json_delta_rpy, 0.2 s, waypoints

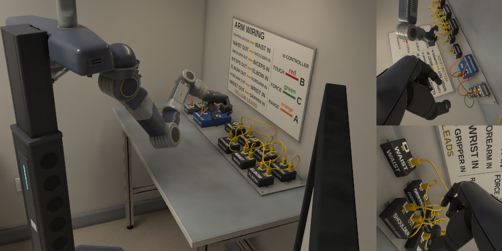R 608 -188 942, 1 -60 -80, 98 -13 11, 23, tips 17 20 106, 16 74 107, 7 43 75, -10 40 66, -21 39 60. L 457 242 1053, 85 1 -53, -1 100 0, 20, tips 15 -23 124, 15 -71 126, 6 -44 74, -10 -41 66, -21 -39 60. Base. Camera -548 -1207 1637, 61 66 -43, 74 -67 3

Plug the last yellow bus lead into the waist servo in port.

{"right": {"position": {"x": -23.0, "y": 5.5, "z": 25.0}, "rotation": {"roll": 3.3, "pitch": 3.0, "yaw": 11.6}, "thumb": {"thumb_x": 0.0, "thumb_y": 0.1, "thumb_z": 0.0}, "index": {"index_x": -0.1, "index_y": -0.2, "index_z": -0.1}, "middle": {"middle_x": 0.0, "middle_y": 0.0, "middle_z": 0.1}, "ring": {"ring_x": 0.0, "ring_y": 0.0, "ring_z": 0.2}, "little": {"little_x": 0.2, "little_y": 0.1, "little_z": 0.5}}, "left": {"position": {"x": -0.1, "y": -0.2, "z": 0.0}, "rotation": {"roll": 0.1, "pitch": 0.1, "yaw": 0.0}, "grip": 0.21, "thumb": {"thumb_x": -0.1, "thumb_y": -0.1, "thumb_z": 0.0}, "index": {"index_x": -0.2, "index_y": 0.4, "index_z": 0.0}, "middle": {"middle_x": -0.1, "middle_y": -0.3, "middle_z": -0.2}, "ring": {"ring_x": -0.1, "ring_y": -0.1, "ring_z": -0.3}, "little": {"little_x": 0.3, "little_y": 0.0, "little_z": 0.1}}}
